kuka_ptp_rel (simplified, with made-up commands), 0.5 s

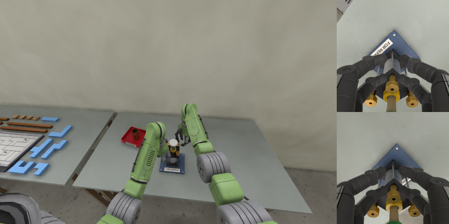R joints -14 37 30 33 139 130 -77, 620 -37 174, -9 8 -99, -70 -71 0, 19, tips 18 -18 146, 18 17 146, -18 17 147, -18 -17 147. L joints -14 -7 51 74 126 145 3, 503 80 173, 9 -8 -99, 70 71 0, 19, tips 19 18 146, 18 -17 146, -18 -17 147, -18 17 146. Torso joints 841. Base. Camera 119 8 847, 76 7 -64, 10 -100 0

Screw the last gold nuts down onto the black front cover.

R: PTP_REL {A1 -1.89, A2 1.09, A3 0.75, A4 -3.23, A5 -0.52, A6 -0.81, A7 -12.80}
R: GRIP(31.3)
R: SET_thumb({thumb_x 0.0, thumb_y -3.0, thumb_z 0.0})
R: SET_index({index_x 0.0, index_y 4.0, index_z 0.0})
R: SET_middle({middle_x 0.0, middle_y 4.0, middle_z 0.0})
R: SET_ring({ring_x 0.0, ring_y -4.0, ring_z 0.0})
L: PTP_REL {A1 -2.83, A2 2.88, A3 -4.19, A4 1.99, A5 -2.18, A6 0.07, A7 16.82}
L: GRIP(31.5)
L: SET_thumb({thumb_x 0.0, thumb_y 3.0, thumb_z 0.0})
L: SET_index({index_x 0.0, index_y -3.0, index_z 0.0})
L: SET_middle({middle_x 0.0, middle_y -4.0, middle_z 0.0})
L: SET_ring({ring_x 0.0, ring_y 4.0, ring_z 0.0})
